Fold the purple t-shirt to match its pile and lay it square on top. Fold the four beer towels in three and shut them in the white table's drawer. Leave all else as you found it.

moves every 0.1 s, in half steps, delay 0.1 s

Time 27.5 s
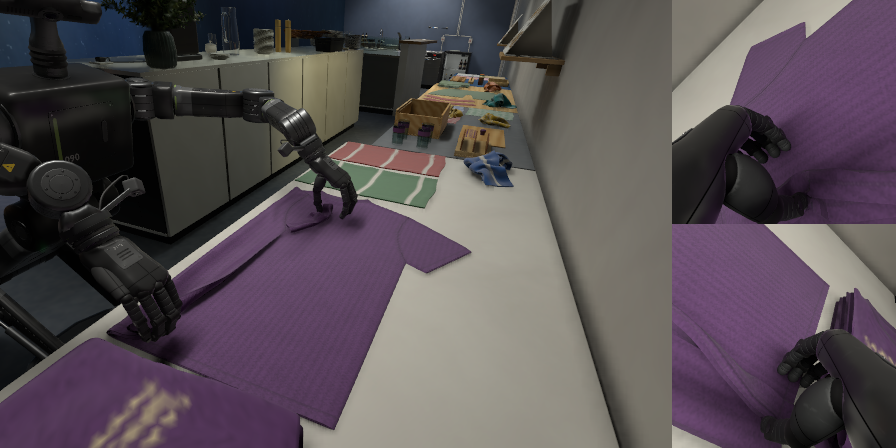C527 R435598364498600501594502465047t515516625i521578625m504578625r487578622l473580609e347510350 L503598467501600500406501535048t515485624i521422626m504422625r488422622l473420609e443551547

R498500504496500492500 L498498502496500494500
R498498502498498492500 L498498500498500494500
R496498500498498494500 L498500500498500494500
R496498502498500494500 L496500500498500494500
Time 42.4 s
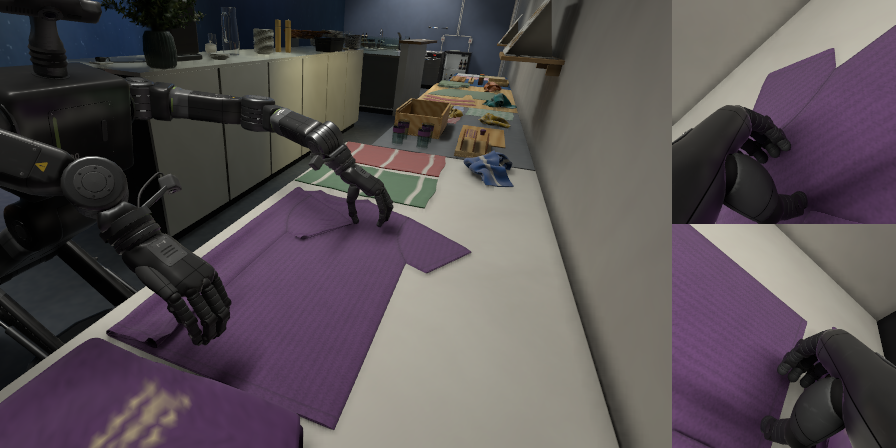C527 R456591356507600497593493465047t515516624i521578625m504578625r487578622l473580609e358514352 L526600460513599495407514535047t515484624i521422626m504422625r488422622l473420609e446553532

R514502488504500510500t500506500i500496500m500495500r500495500l500496500 L514438490510500522500t500495500i500506500m500505500r500505500l500503500
R512500492504500508500i500496500m500495500r500495500 L508446488506502518500t500495500m500505500r500505500
Ri500496500m500496500l500496500 Li500502500m500501500r500504500l500505500
R498496502t500507499i500497500m500498500l500497500 Lt501488498i500506499m500503500r500502500
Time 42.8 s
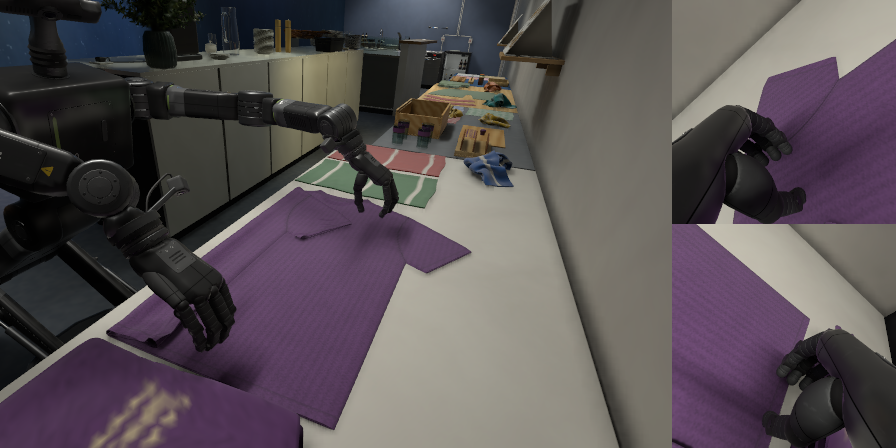C527 R458592353502600500593499465037t515521625i521574625m504573625r487573622l473577609e361515353 L528592458502600499407502536037t515479625i521428626m504427625r488427622l473423609e446548522

Rt500501500i500499500r500499500l500499500 L498496504t500498500i500502500m500501500
Rt500505499i500498500m500498500l500499500 Lt500492498i500505499m500504499
Rt500498500i500499500m500501500 Lt499505501i500497500m500501500 B503500500
Rt500498500m500501500 B511500500
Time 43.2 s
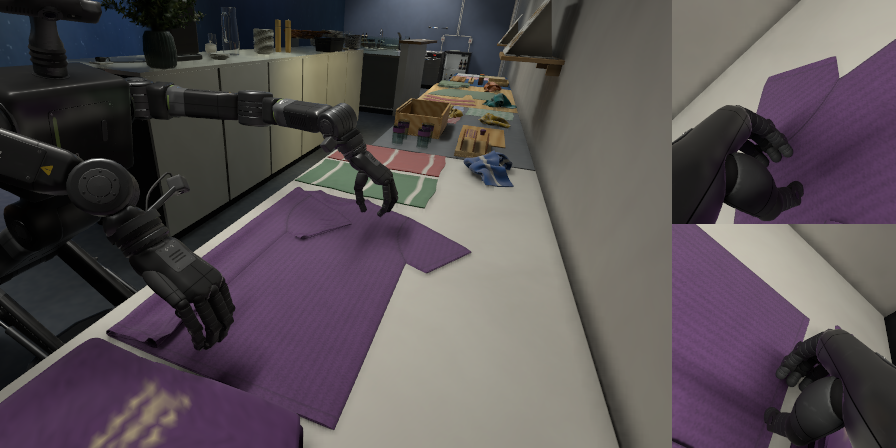C527 R458591354502600500594498465031t515525624i521571625m504571625r487572622l472575609e361515353 L528591459502600499407502536027t516472623i521432625m504429625r488428622l473426609e446548522

Rm500501500 B522500499
Li500499500m500499500 B533499499
B541499499
B547499499
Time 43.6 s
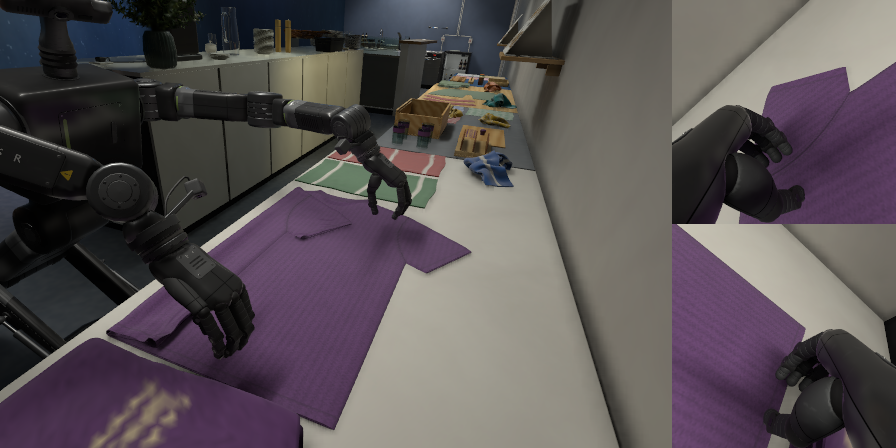C527 R468591350502600500593498464034t515523624i521571625m504572625r487572622l472574609e369515350 L538591454502600499407502536034t515478625i521428625m504429625r488428622l473426609e455548518

R498496502 B550499499
B550499499
B547500499
B542500499
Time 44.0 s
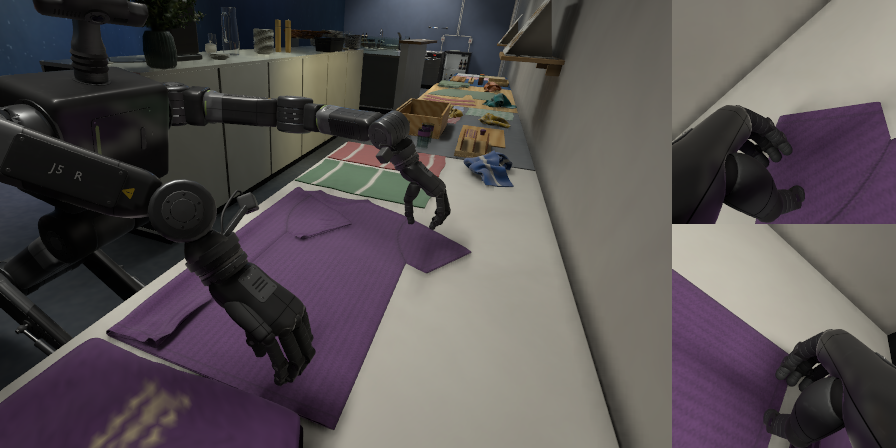C527 R489592341502600500593498464034t515523624i521571625m504572625r487572622l472574609e389515342 L559592445502600499407502536034t515478625i521428625m504428625r488428622l473426609e475548510

B533499499
B522499499
B512500500
hold
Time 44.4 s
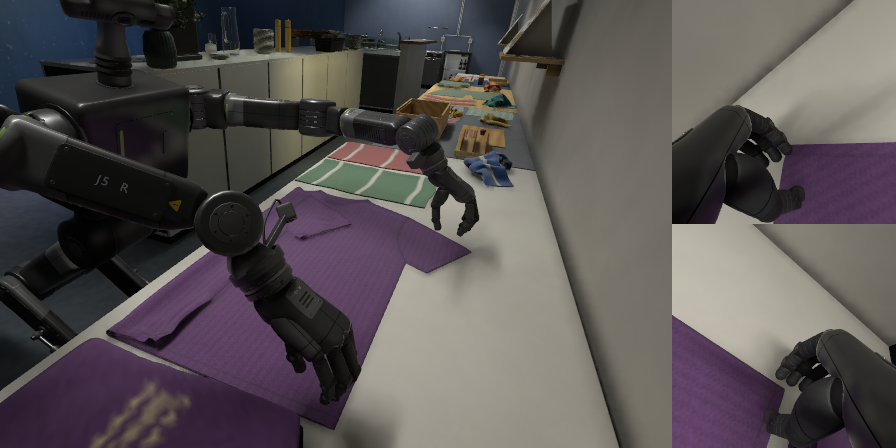C527 R501592336501600500593499464034t515523624i521571625m504572625r487572622l472574609e402515337 L571592440502600499407502536034t515478625i521428625m504428625r488428622l473426609e489547505

hold
hold
hold
hold
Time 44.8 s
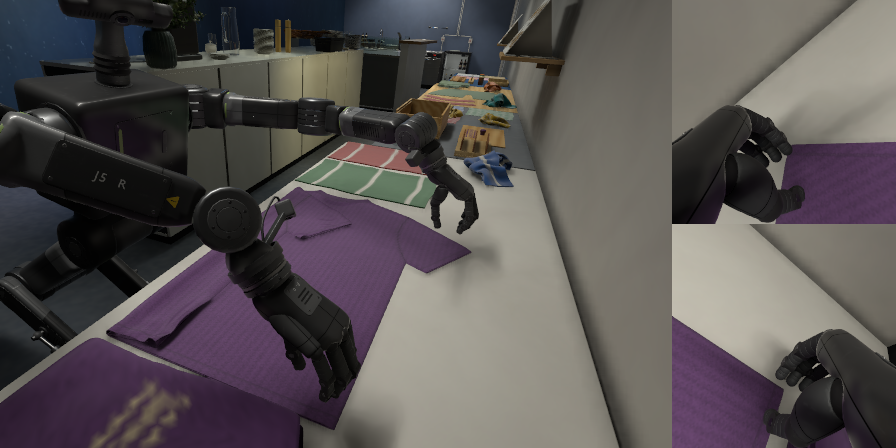C527 R500591336502600500593498464034t515523624i521571625m504572625r487572622l472574609e403515337 L571591441502600499407502536034t515478625i521428625m504428625r488428622l473426609e490548505

hold
hold
hold
hold
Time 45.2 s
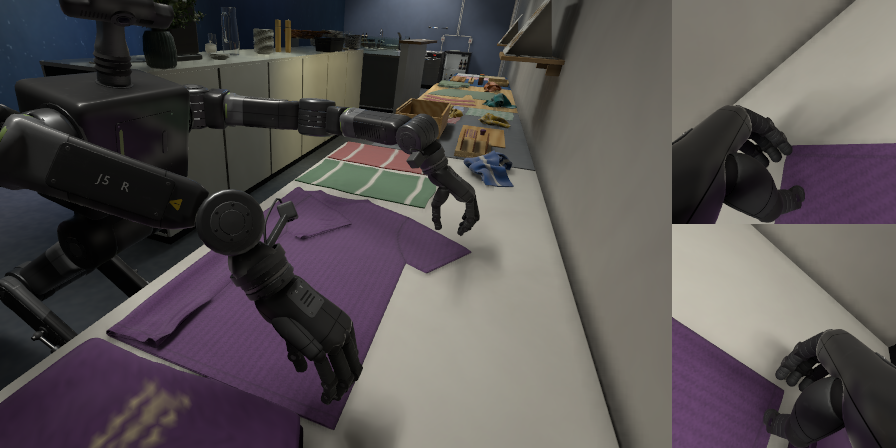C527 R501591336502600500593498464034t515523624i521571625m504572625r487572622l472574609e403515337 L571591440502600499407502536034t515478625i521428625m504428625r488428622l473426609e490548504

hold
R500504502 L500504500
R500510504 L502512498
R502520504 L506520498
R502526502 L510524496
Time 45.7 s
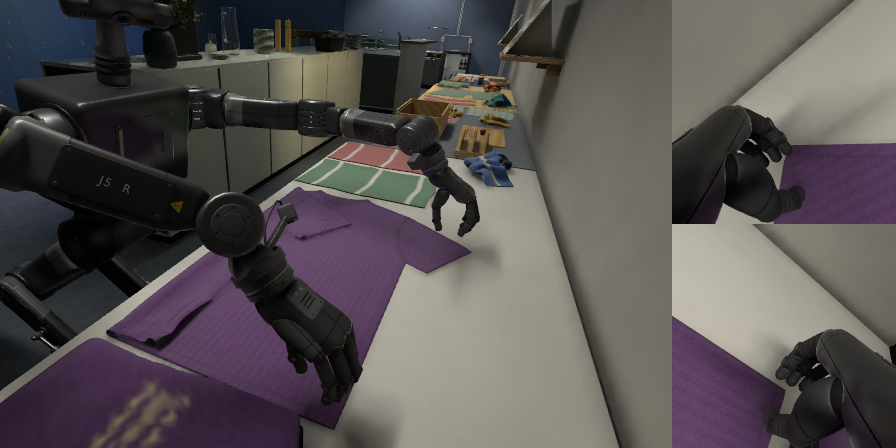C527 R501593336502600500593498464034t515523624i521571625m504572625r487572622l472574609e404515337 L571593440502600499407502536034t515478625i521428625m504428625r488428622l473426609e490548503

R502528502 L510528496500498500500
R502528504498498500500 L510528496
R502522504 L508522498
R502514502 L506514500
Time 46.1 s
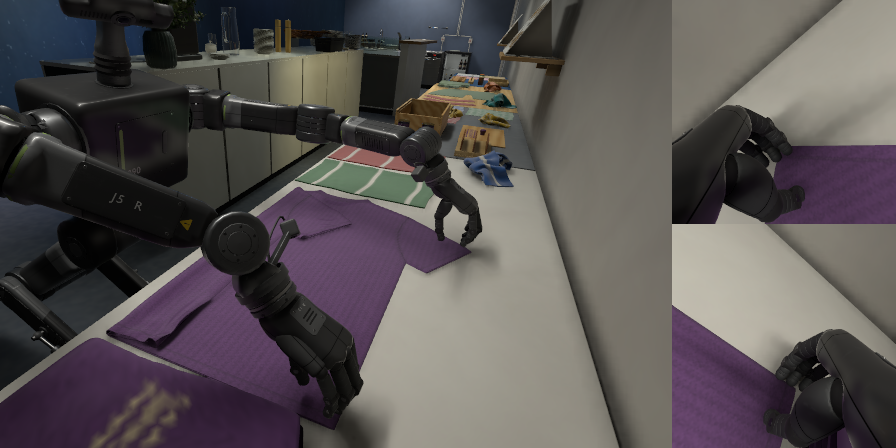C527 R502599337501600499593498464034t515523624i521571625m504572625r487572622l472574609e406518337 L574599439502600500407502536034t515478625i521428625m504428625r488428622l473426609e489551498

R500506502 L500508500
R498500502500500498500 L498502502
hold
R498496502
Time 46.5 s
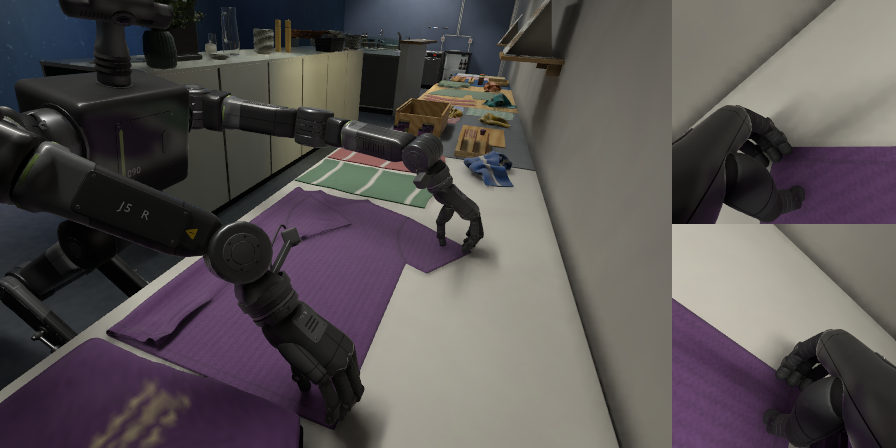C527 R502601337502600499594498465034t515523624i521571625m504572625r487572622l472574609e407519337 L575601439502600499407502536034t515478625i521428625m504428625r488428622l473426609e489552496

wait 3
R498500502 L496500502
R498502502 L496502502
R498504502 L498506502
R500504502 L498506502
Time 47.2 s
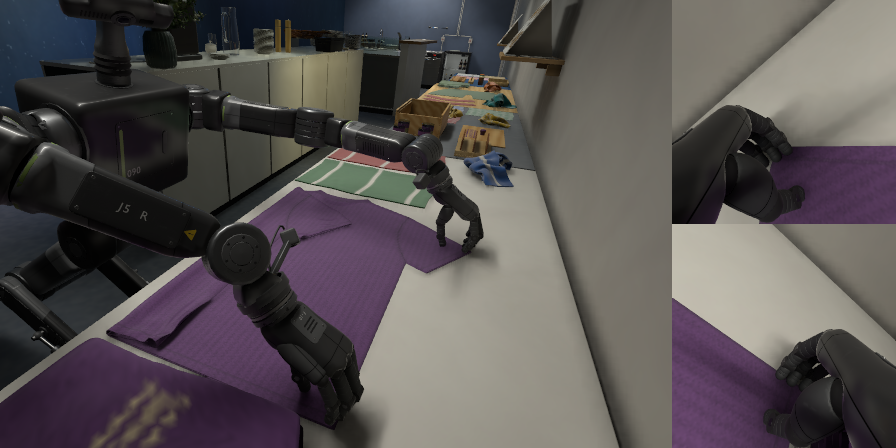C527 R502602337502600499594498465034t515523624i521571625m504572625r487572622l472574609e407519337 L575602439502600499407502536034t515478625i521428625m504428625r488428622l473426609e489553496

R500506502 L496504502
R498506502 L496506504
R498506502
L498506502
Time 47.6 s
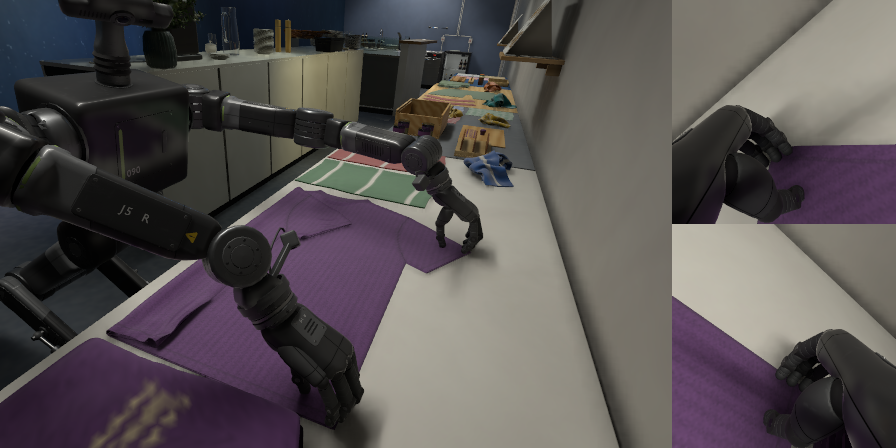C527 R502602337502600499594497465034t515522624i521571625m504572625r487572622l472574609e408519337 L575602439502600499407502536034t515477624i521428625m504428625r488428622l473426609e488553496

hold
R498508500t501499501 L500508502
hold
Lt501502500i500500501
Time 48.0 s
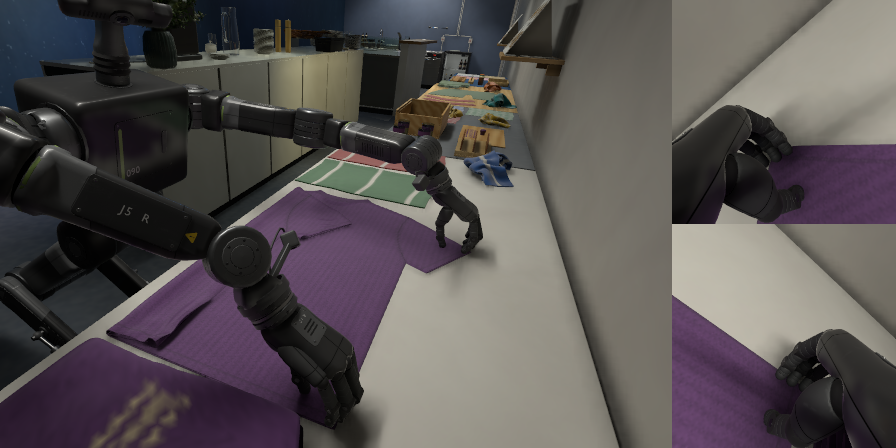C527 R502603337502600499594497465034t515522624i521571625m504572625r487572622l472574609e408519337 L575602439502600499407502535034t515477624i521429625m504428625r488428622l473426609e488553495

hold
R498508502
hold
Rt501505500i500496500m500495500r500495500l500496500 Lt501496500i500507500m500505500r500505500l500504500
R498506500
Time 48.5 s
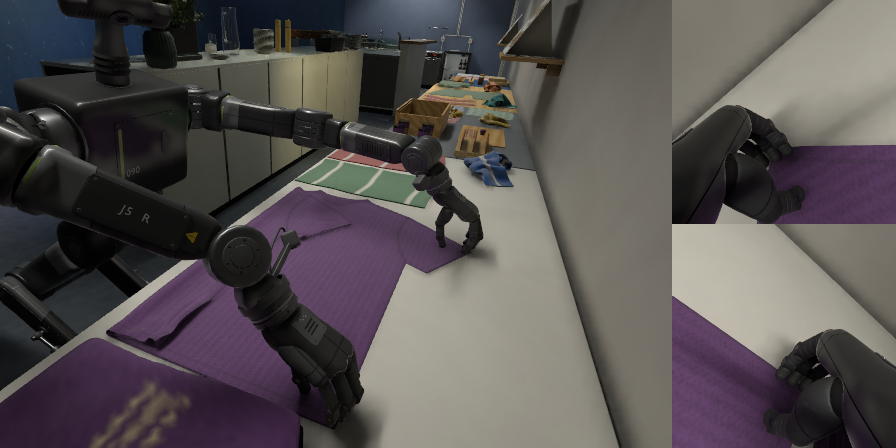C527 R502602337502600499594498465034t514523624i521571625m504572625r487572622l472574609e408520337 L575602439502600499407502536034t515478624i521430626m504428625r488428622l473426609e488553495

Rt501505500i500496500m500495500r500495500l500496500 L498506502t500496500i500507499r500505500l500504500
Rt500505500i500496500m500495500r500495500l500495500 Lt500496500i500507499m500505500r500505500l500505500
Rt500505500i500496500m500495500r500495500l500495500 Lt500496500i500506500r500505500l500505500
R498504500t500506500i500496500m500495500r500495500l500494500 L498506504t500496500m500505500r500505500l500505500
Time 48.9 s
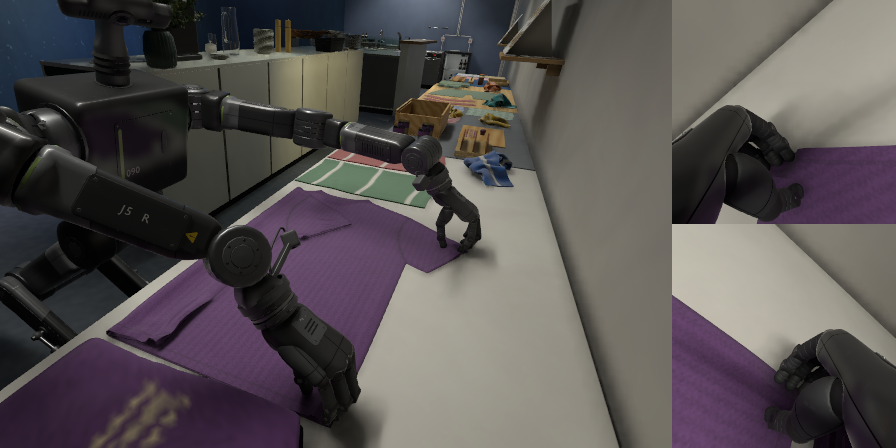C527 R502602337502600499594498465024t515526625i521565625m504565625r487565622l472568610e408520337 L575602439502600499407502535023t515475624i521438625m504435625r488435622l473432610e488553495

Rt500506500i500496500m500495500r500495500l500494500 Lt500495500i500505500m500505500r500505500l500506500
Rt500506500i500496500m500495500r500495500l500494500 Lt500495500i500506500m500505500r500505500l500506500
Rt500506500i500496500m500495500r500495500l500494500 Lt500495500i500506500m500505500r500505500l500506500
R498506500t500507499i500496500m500495500r500494500l500494500 Lt501494500i500506500m500505500r500505500l500506500
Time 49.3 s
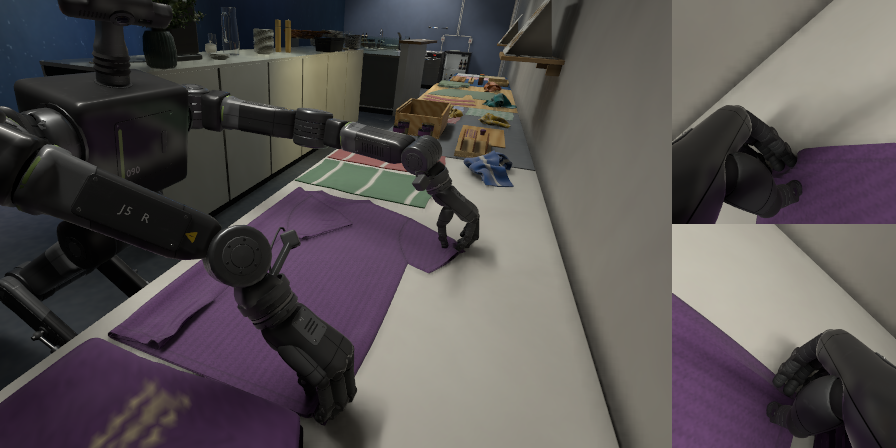C527 R502602337502600499594498465013t514532625i521560625m504559625r487559622l472561610e408519337 L575602439502600499407502535014t514471625i521444626m504441625r488441622l472440610e488553495

Rt501507499i500495500m500495500r500494500l500494500 Lt501494500i500506499m500505500r500505500l500506500
Rt501507500i500495500m500495500r500494500l501494500 Lt501494500i500507499m500505500r500505500l500506500
Ri500495500m500494500r500494500l501494500 Lt500493500m500505500r500505500l500506500
Rt500502500i500495500m500494500r500495500l501495499 Lt500493500m500505500r500505500l500505499
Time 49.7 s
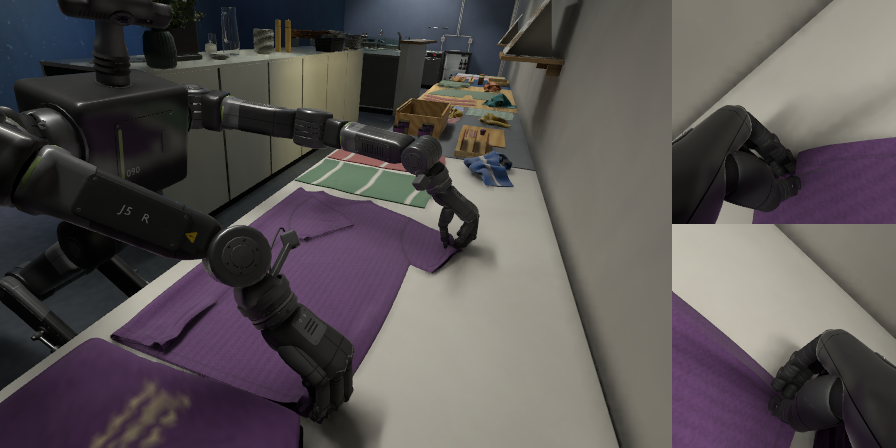C527 R502602337502600499594497465003t515537625i521555626m504553626r487551622l472553610e408519337 L575602439502600499407502535003t515467625i521451625m504447625r488447622l472447610e488553495

Rt500501499i500494499m500493499 Lt500497499m500505500r500505500
Ri500493499m500497499 Lt501489497i500504498m500502499
Rt501507498i500497499m500497498 Lt503476491i499511495m500504497
R496508502t502520494i499492497m501495497 Lt504464484i498517492m500507496
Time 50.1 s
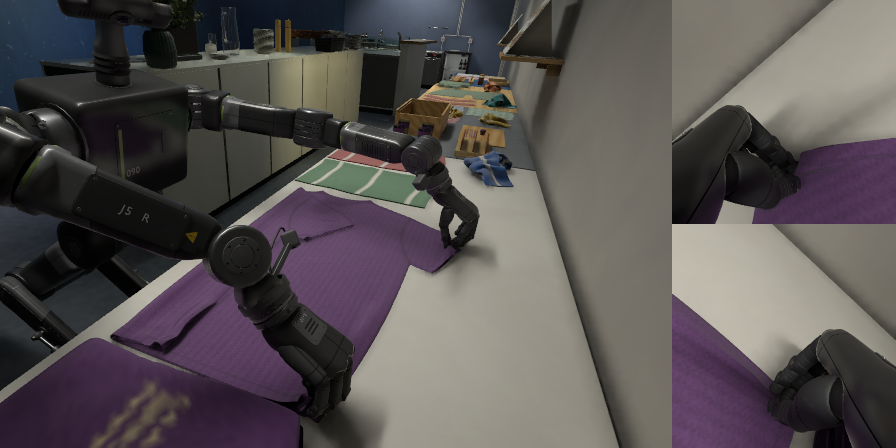C527 R502602337503600499594497465001t515534625i521551626m504550626r487547622l473549609e408519337 L575602439502600499407502535000t514466625i521452625m504451625r487453622l472451609e488553495

Rt504533487i499486494m501491495 Lt505460481i497519491m500508496
Rt505540480i498481490m501488493 L500504504m501507496
L500504504
R498506502i496482491 L500506502
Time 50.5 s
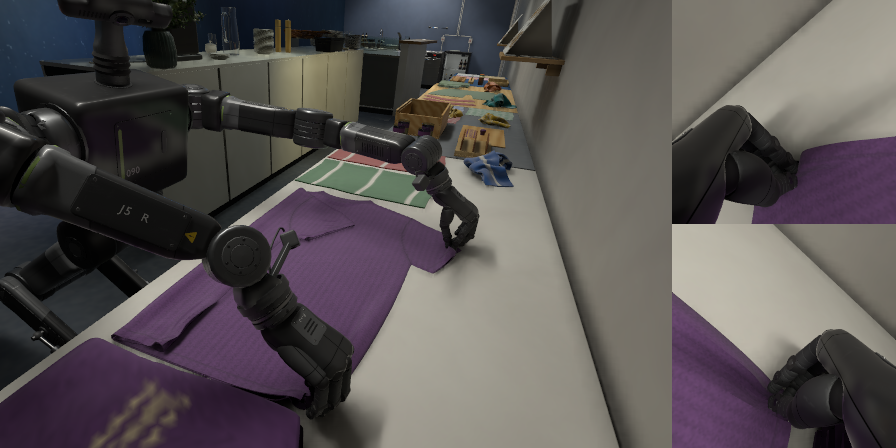C527 R502602337503600499594497465000t516539625i523551626m504550626r487547622l473549609e408519337 L575602439502600499407502535000t513462625i521452625m504452624r488453622l472451609e488553495

Lt507463481i497520490
Lm500509496
hold
R498506500
Lm501509495
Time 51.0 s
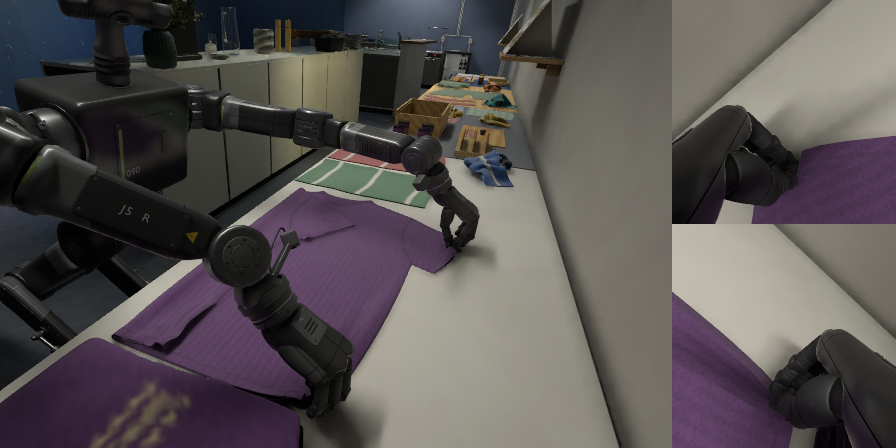C527 R502602337503600499594497465000t515540625i521552626m504550626r487547622l473549609e408519337 L575602439502600499407502535000t513462625i522452625m504451625r488453622l472451609e488553495

hold
L498508504
R498508500
hold
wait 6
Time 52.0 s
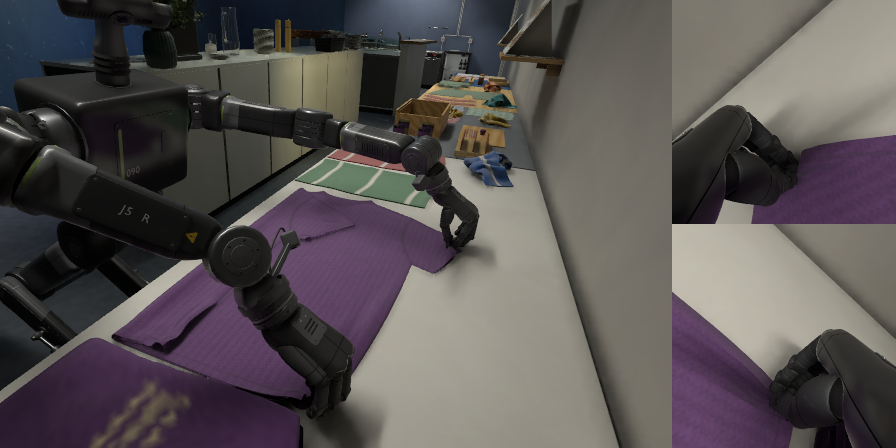C527 R502602337503600499594497465000t515539625i521552626m504550626r487547622l473549609e408520337 L575602439502600499407502535000t513461625i522451625m505451625r488453622l472451609e488553495

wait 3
R496504500 L498500502500500498500
R496500500498500500500 L496490504
R496494502498500498500 L492478506
R494488502498500496500 L488464506498500498500
R490480504498500494500 L484452508498500496500
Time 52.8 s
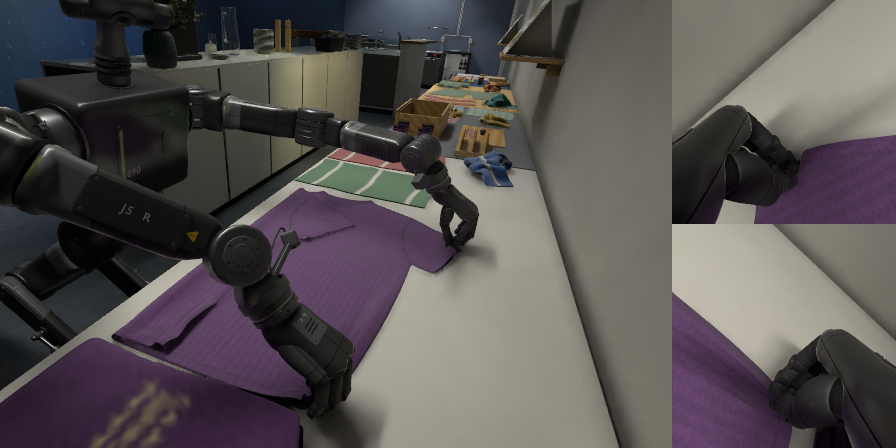C527 R502602337503600499594497465000t515540625i521552626m504550626r487547622l473549609e407519337 L575601439503600499407503535000t513461625i522451625m505451625r488453622l472451609e489553498

R490476504496500492500 L480448510498500496500
R490478506496500492500 L478446510
R492480504496500492500 L476448510500500498500
R490482504498500494500 L474450512500500498500
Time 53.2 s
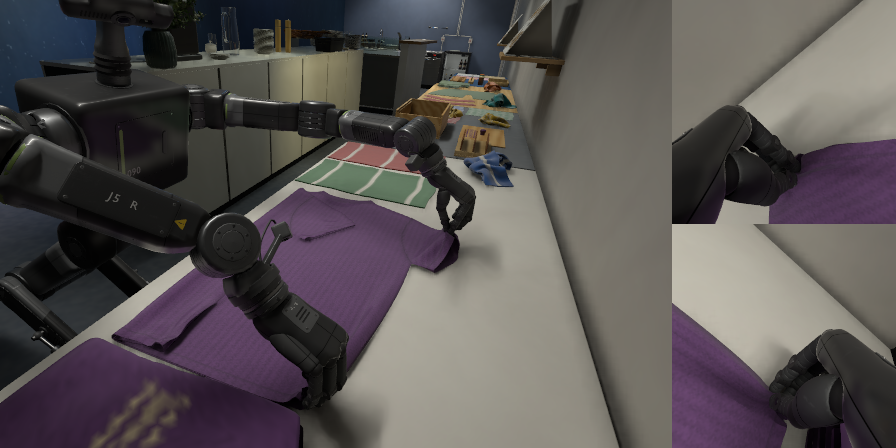C527 R501598337508600497593491465000t515540625i521552626m504550626r487547622l473549609e404517336 L571591440505600498407506535000t513461624i522451625m505451625r488453622l472451609e490549506

R488480506498500494500 L472448512498500498500
R486480506496500492500 L470450513498500498500e497476534
R484482506496500492500 L466450513
R484484508498500494500i498480490m501488494 L464454515500500498500
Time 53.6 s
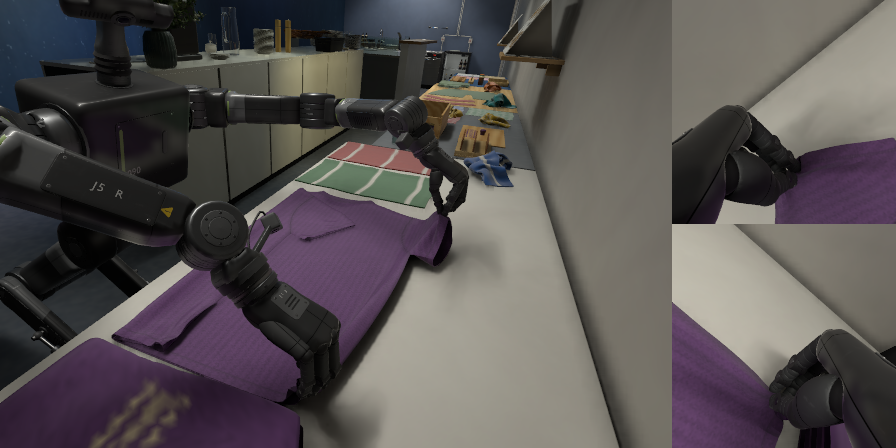C527 R499594338513599494593486465000t515540625i521552626m504550626r487547622l473549609e399516334 L566580442507600497407508535000t513461624i522451625m505451625r488453622l472451609e490544514

R486484508498500494500 L464460515
R486486508498500494500 L464466515
R484488508498500494500 L462470515
R482488508498500494500 L458472517
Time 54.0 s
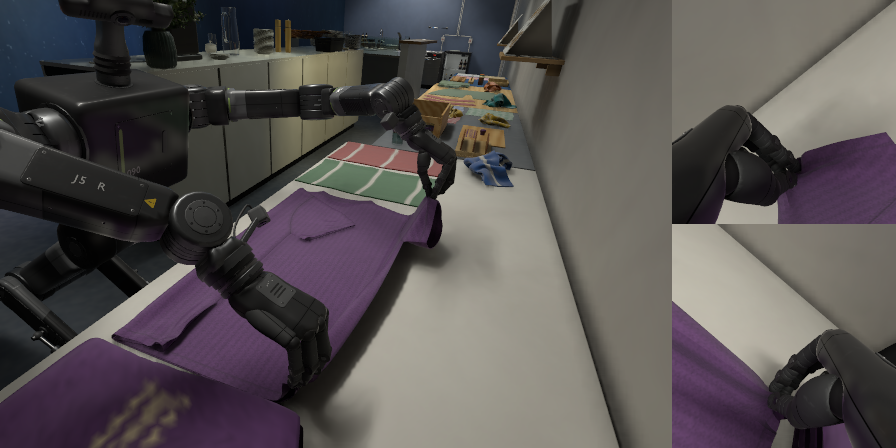C527 R496591339518598493592481465000t517539625i522553626m508550626r487547622l473549609e395516332 L558572445508600497407509535000t513461624i522451625m505451625r488453622l472451609e489541521

R480488508498500494500 L454474519
R478488510496498494500 L452476521
R478490510 L450478521e491488534
R478492510498500496500 L448480521e489488536
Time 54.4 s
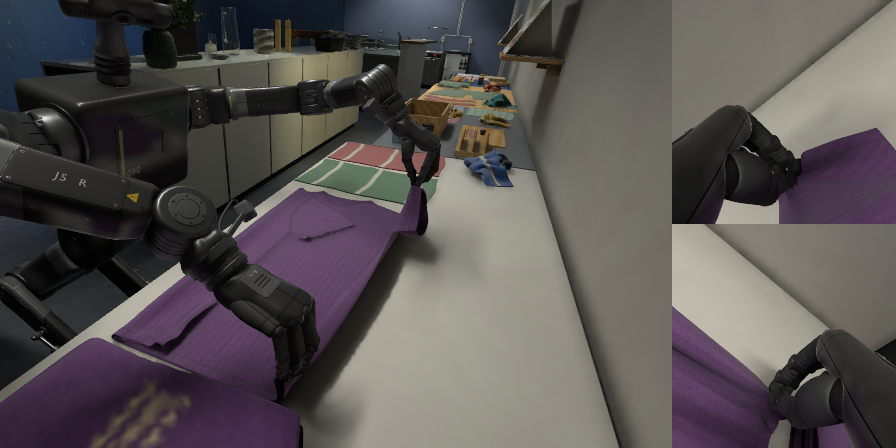C527 R493589340522597491591476466000t517539625i522553626m508550626r487547622l473549609e390517330 L549567449509600497407509535000t513461624i522451625m505451625r488453622l472451609e487539528

R478492510498500494500 L448480521e489490532
R476492510498500494500 L446482521e489494532
R476494510498500496500 L446486521e489494530
R478496510498500496500 L448492521
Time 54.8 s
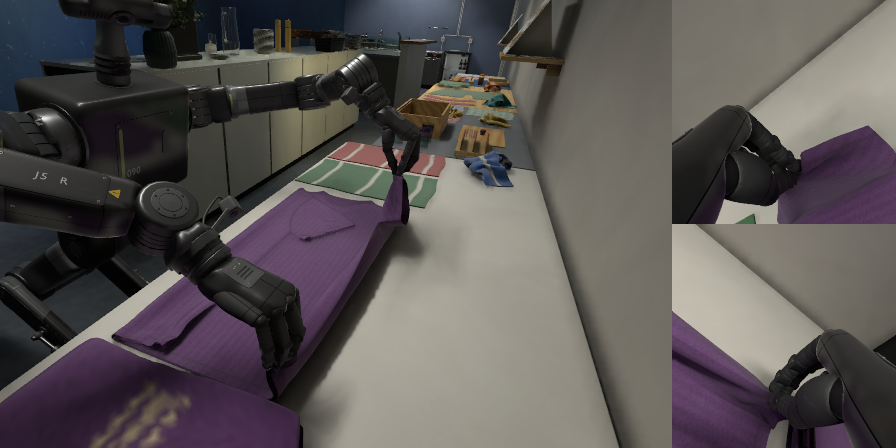C527 R488588342526596490590472466000t517539625i522553626m508550626r487547622l473549609e384519328 L538563453509600497407509535000t513461624i522451625m505451625r488453622l472451609e485537535

R480494510498500496500 L450492519
R480498508500500496500 L450498521
R480500508500500496500 L450502521
R478502510498500496500 L448508521500500502500
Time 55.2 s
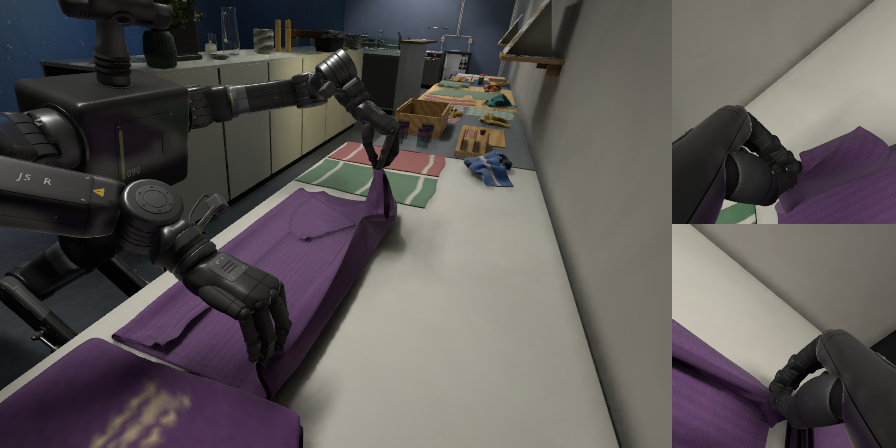C527 R484587344529595489589469467000t517539625i522553626m508550626r487547622l473549609e380521327 L528562457509600497407509535000t513461624i522451625m505451625r488453622l472451609e482537541

R478502510 L448514519
R478504510498500498500 L450518519502500504500
R480504508498500496500 L450522521
R480506508 L450524521502500504500e488504524
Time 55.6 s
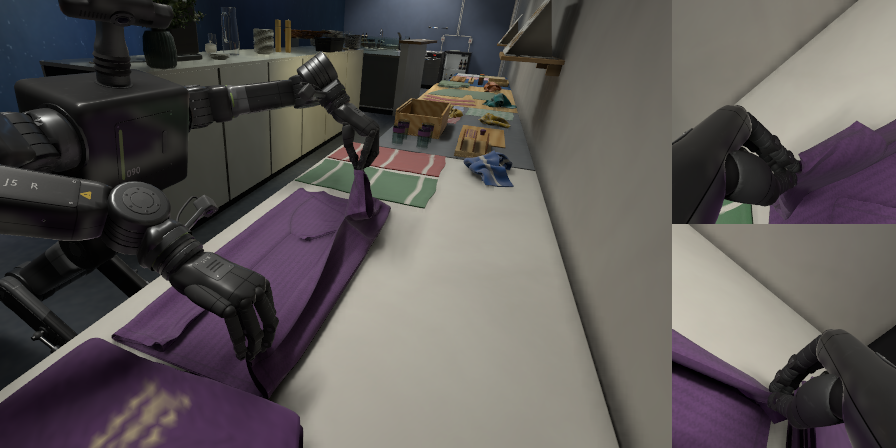C527 R480588345531594488588467467000t517539625i522553626m508550626r487547622l473549609e376524326 L517565460507600497407508535000t513461624i522451625m505451625r488453622l472451609e480538547

R480508508500500498500 L452524519502500504500e488502524
R480508508500500498500 L454524519502500504500
R482508508498500496500 L456526517
R482508508 L458528517500500504500
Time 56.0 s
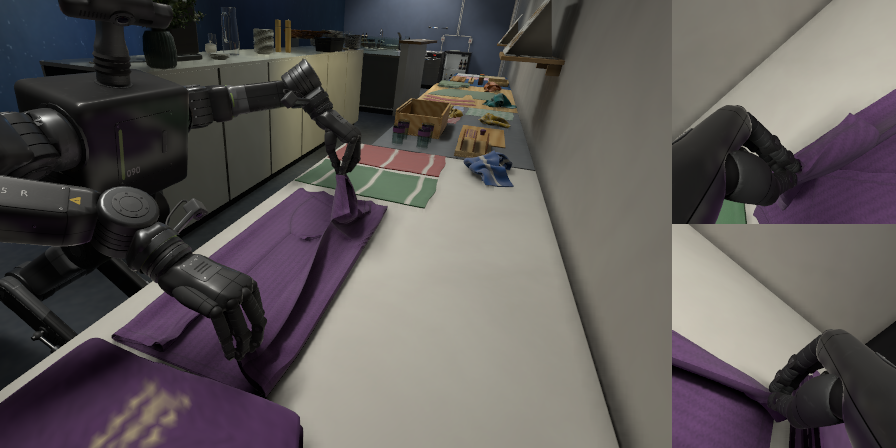C527 R476590347533594488588465467000t517539625i522553626m508550626r487547622l473549609e373527325 L507570464505600499406505535000t513461624i522451625m505451625r488453622l472451609e477539552

R482508508498500496500 L460530515
R484508508 L462532515502500504500
R484510508500500498500 L462534515
R484510506500500498500 L466536515
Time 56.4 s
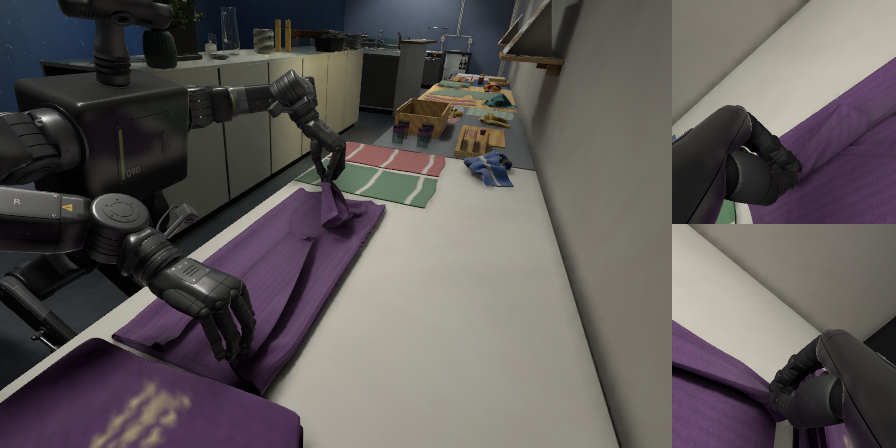C527 R473592348535593486587462467000t517539625i522553626m508550626r487547622l473549609e370530324 L499577467503600499406503535000t513461624i522451625m505451625r488453622l472451609e475542555

R484512506498500496500 L466540515500500502500
R486512508 L466542513500500504500
R486512506498500496500 L470542511
R488512506 L476540512502500502500
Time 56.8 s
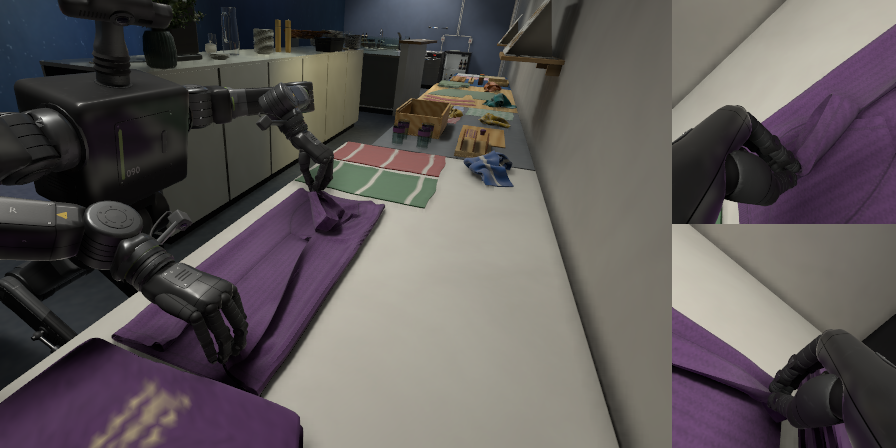C527 R470595349537592486586460468000t517539625i522553626m508550626r487547622l473549609e369532323 L491586470501600499406501535000t513461624i522451625m505451625r488453622l472451609e473546558

R490510504 L478534510e496508504
R492506504500500498500 L484526506e496504506
R494504502 L488518504
hold
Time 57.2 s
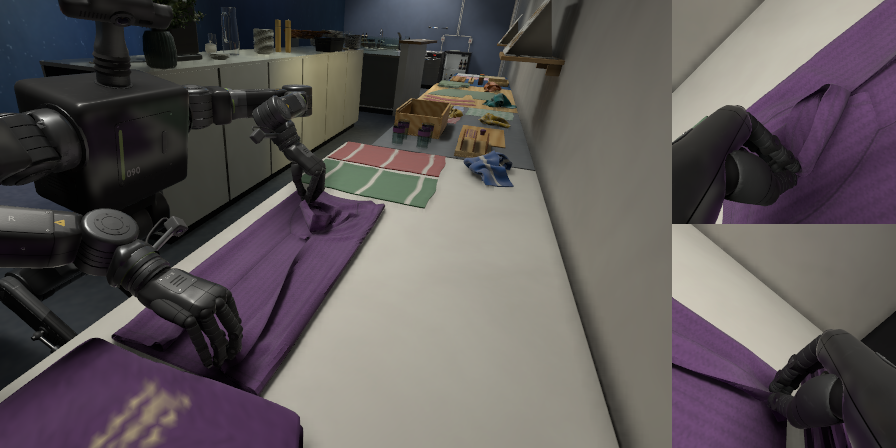C527 R468597350538591485585459468000t517539625i522553626m508550626r487547622l473549609e367534323 L487593472500600500406500535000t513461624i522451625m505451625r488453622l472451609e472548560

L496502504
hold
hold
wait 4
R498500502500498502500 L496506502
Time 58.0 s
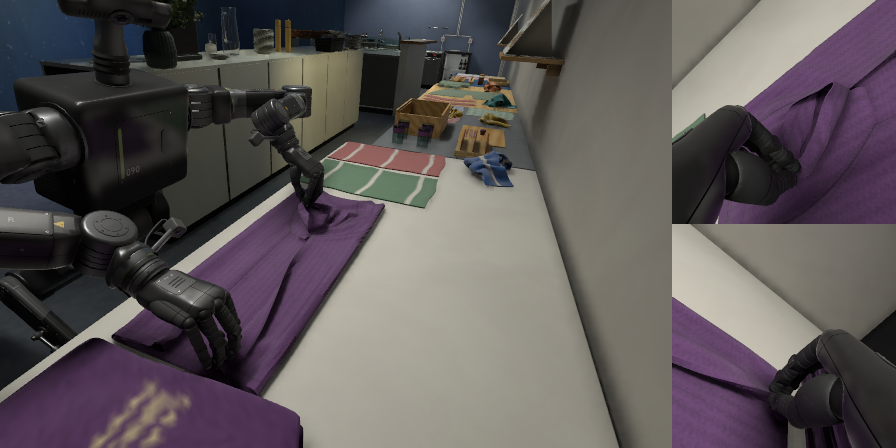C527 R468598350539591485585458468000t517539625i522553626m508550626r487547622l473549609e367534323 L486595472500600500406500535000t513461624i522451625m505451625r488453622l472451609e472548560

R498502502500498504500 L494512502
R498502500502500506500 L492516504
R498502500502500506500 L492516504500502502500
L494510502
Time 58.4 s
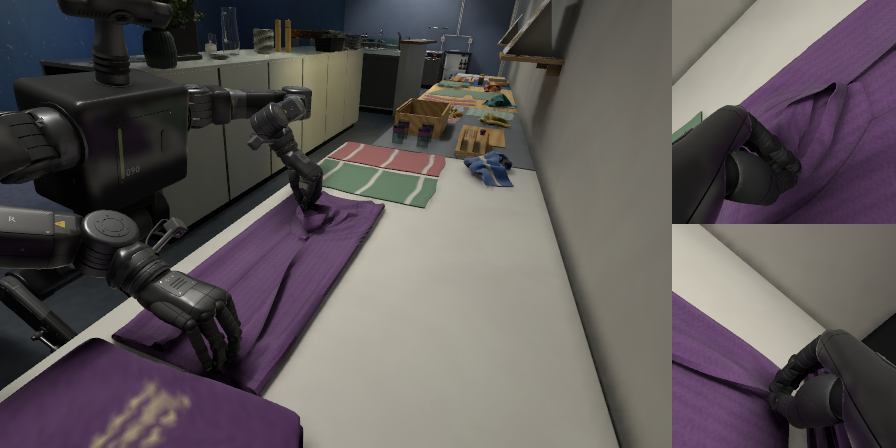C527 R468599350536592486586462468000t517539625i522553626m508550626r487547622l473549609e368534323 L486597473500600500406500535000t513461624i522451625m505451625r488453622l472451609e471550560

hold
hold
hold
R500498502502500504500t503534483i498482492m497489494r500501500l499501501 L498498502t506466483i497518491m500508496r500498500l500499501
R500498502504500510500t500517492i499496497m497500497r500508501l498508502 Lt504483492i499501499m499497499r499489501l498492502
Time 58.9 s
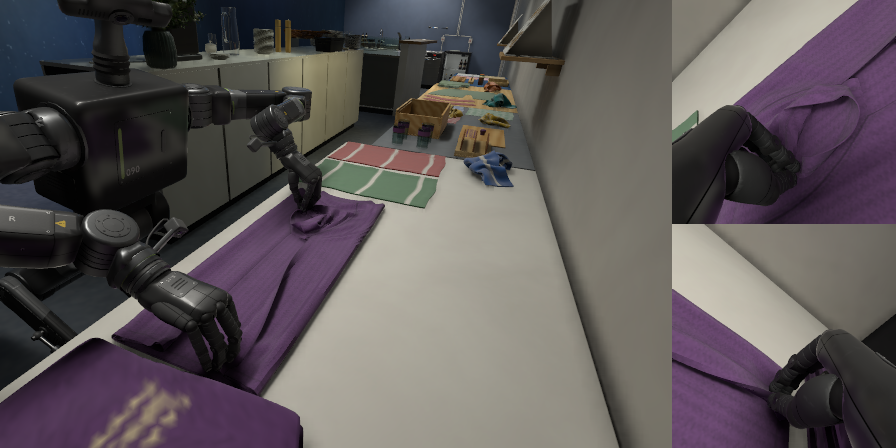C527 R467599350535593487587463468000t517539625i522553626m508550626r487547622l473549609e368533323 L485598473499600500407499536000t513461624i522451625m505451625r488453622l472451609e471550561

R498498500506500514500t499492499i500512501m497516500r499518501l498520502 L496498502500500502500t502509500i500484501m500483501r499480501l498481502
R498498500508500520500t499479500i502520500m499520501r500526500l499524500 L494498502502498504500t502522501i500478501m500478501r500478500l500475500
R500498500510500526500t499474501i500520500m499523500l501516499 L494496504502498506500t502527501i499477499m501483500r501486499l502481499
R500498500511500530500t499483501i500513499m499513499r501511499 L494496504502500506500t501517501i499486499m500488500r501491499
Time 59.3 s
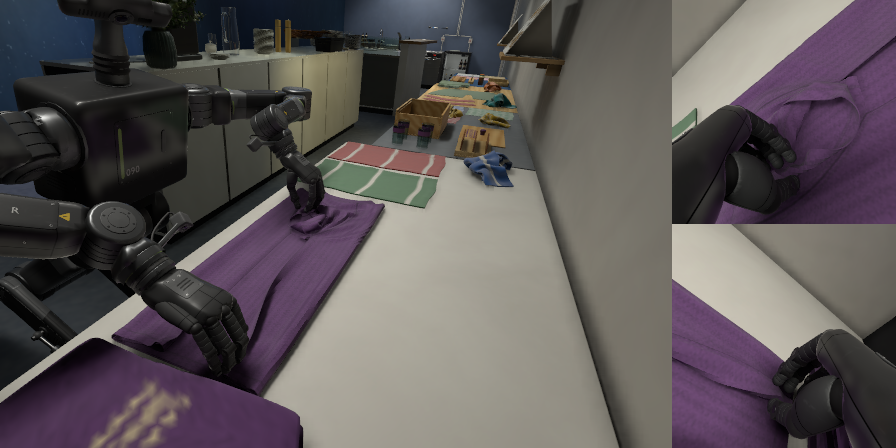C527 R467599350523597491591475466023t515528624i521567626m505566626r487569623l471570611e370530324 L484598473497600501406497535024t515472625i522434626m504433626r487432622l471429611e471550560

R500498500511500532500t500495500i500505499r501504499l502505499 L494498504502500506500t500505500r500494500l501496499
R500496500511502532500m500501500e536456517 L492498504502500506500i500499500m500497500
R500496500512502528500 L494496504502500506500
R498498502510500524500m500499500 L494496504502500504500
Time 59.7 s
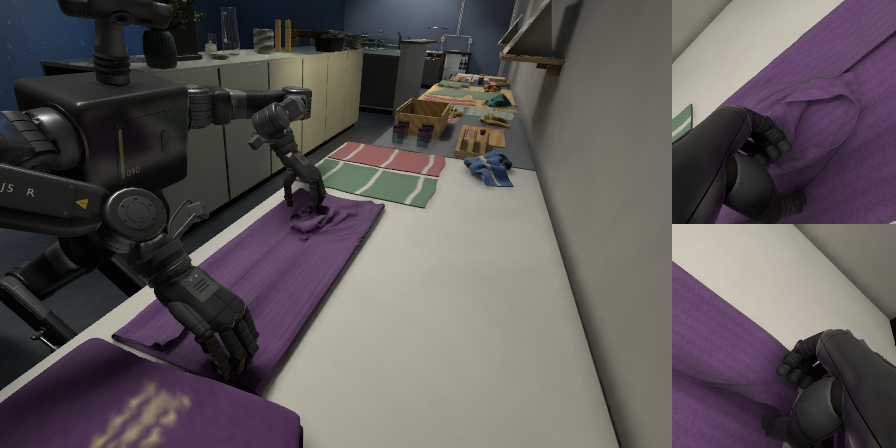C527 R467600350501600499594499465042t515518624i521576625m504576625r488576621l473577609e377520327 L483598473493600502407492535042t515482625i521425625m504425625r487425622l472423609e471550560

R498496502506500518500 L496496502502500502500
R498498502504500512500i500499500 L496498502502500502500
hold
R498498500502500502500 L498498500
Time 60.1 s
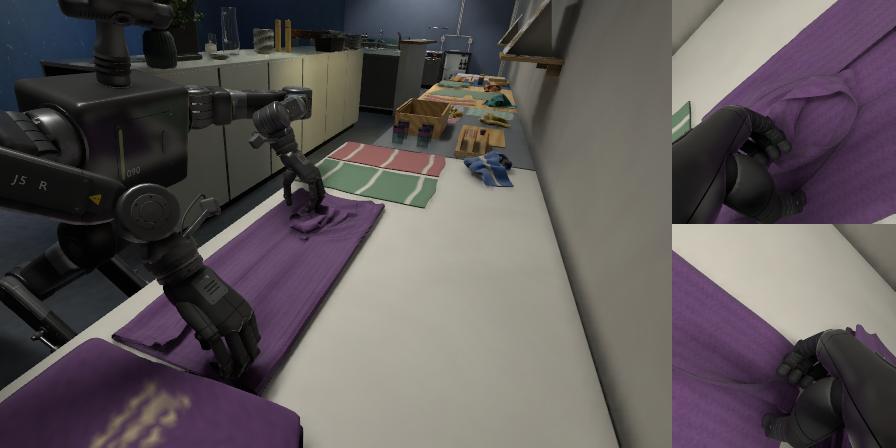C527 R466599350489599504593511465042t515518624i521575625m504575625r488576621l473577609e382515329 L482598474491599504407490535042t515482625i521425625m504425625r487425622l472423609e472549560

hold
hold
hold
R494498502 L496494502
R486498506 L494488504500500502500
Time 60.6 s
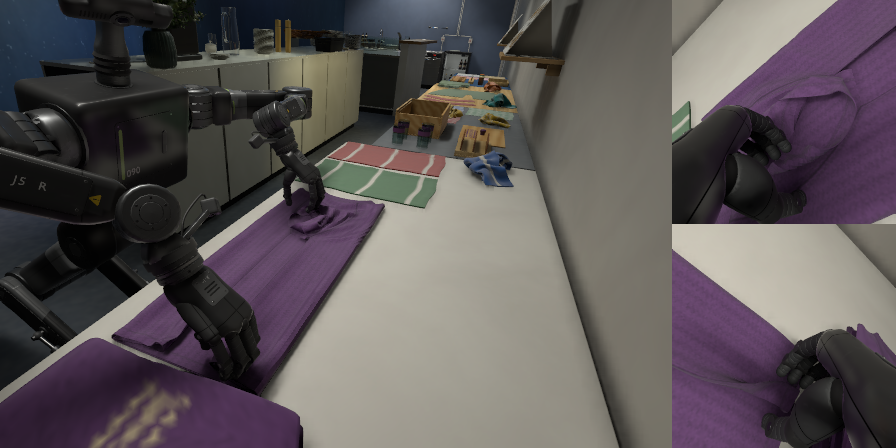C527 R466599350489599504593512465041t515518624i521575625m504575625r488576621l473577609e382515329 L482598474491599504407490535042t515482625i521425625m504425625r487425622l472423609e472549560

R478498508500500502500 L492480504500500504500
R474498510 L490476504502500504500
R470500509 L492472504502500504500
R470500511500500502500 L496468502
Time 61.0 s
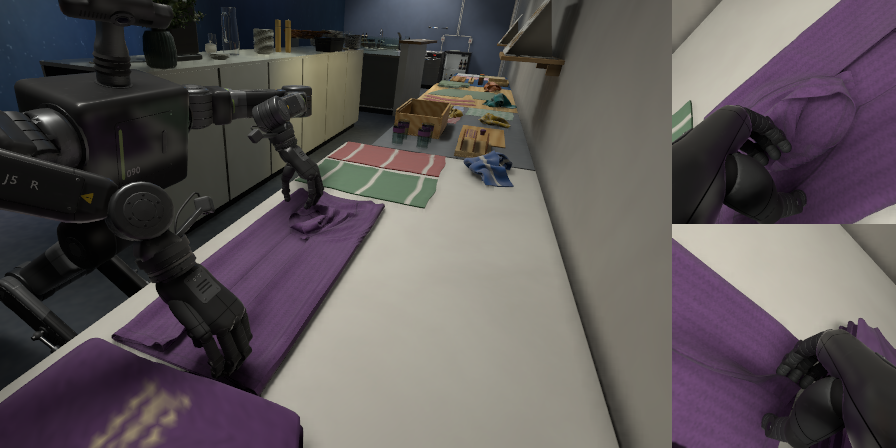C527 R462599351488599504593513465041t515518624i521575625m504575625r488576621l473577609e379516329 L481595474489599504407488535042t515482625i521425625m504425625r487425622l472423609e472548560

R472498510 L502466498500500502500
R476498510 L510466494e506482492
R480498508 L518466490e508480488
R482498506 L524468486e510482484
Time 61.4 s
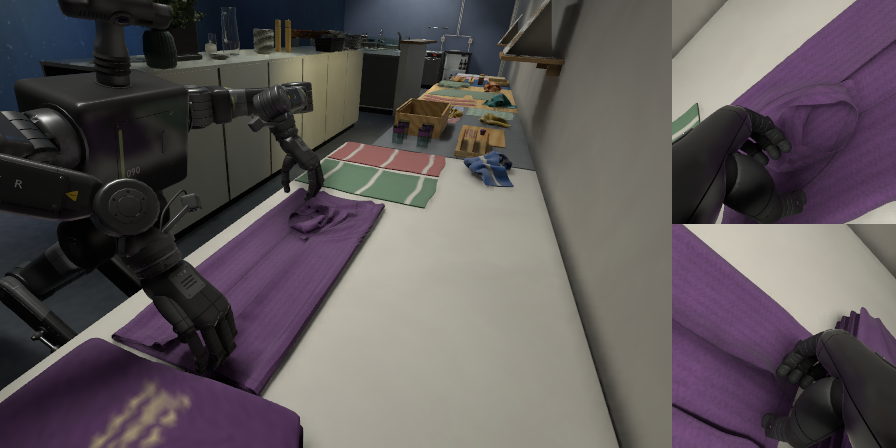C527 R457600353487599504593514465041t515518624i521575625m504575625r488576621l473577609e374517328 L482588474487599504407486535042t515482625i521425625m504425625r487425622l472423609e472545559

R484498506 L528474482
R484498506 L530478483
R484498506 L530486483
R484498508 L530494485
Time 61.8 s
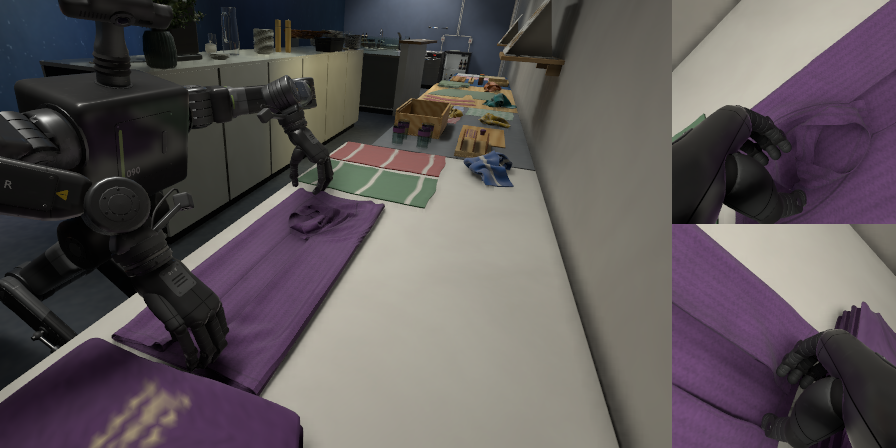C527 R454600354487599504593514465041t515518624i521575625m504575625r488576621l473577609e371518327 L488583470487599505407486535042t515482625i521425625m504425625r487425622l472423609e475542556

R484496506 L530498485
R486496506 L532498487
R488496506 L532498485
R488498506 L532498485
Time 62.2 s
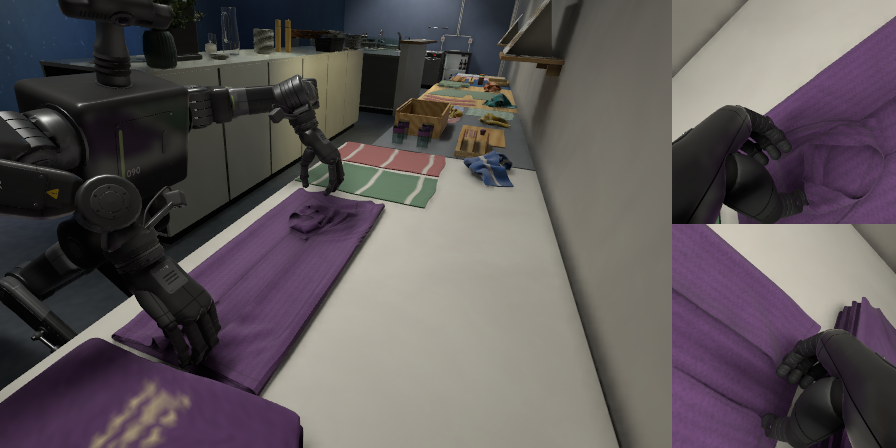C527 R451599355487599504593514465041t515518624i521575625m504575625r488576621l473577609e368519327 L494582467487599505407486535042t515482625i521425625m504425625r487425622l472423609e477542552

R488498506 L530498487
R490496504 L524498490
R494496504 L518498492
R496496504 L514498494
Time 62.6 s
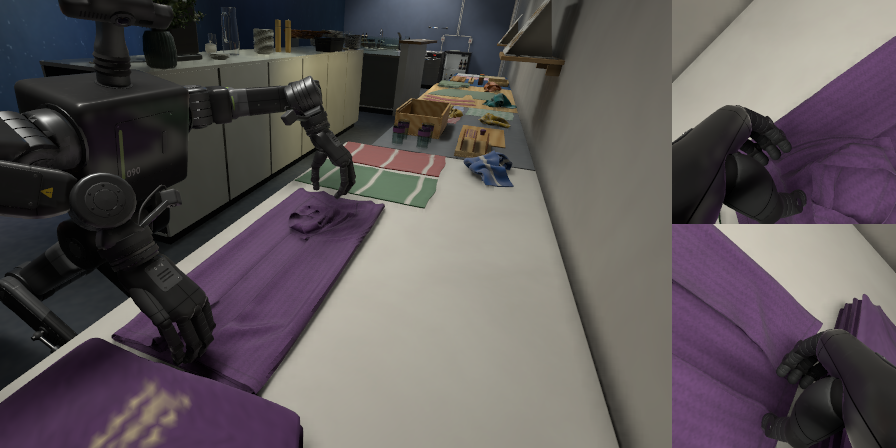C527 R449599356487599504593514465041t515518624i521575625m504575625r488576621l473577609e366520327 L501582464487599505407486535042t515482625i521425625m504425625r487425622l472423609e479543549

R496498502
hold
hold
hold
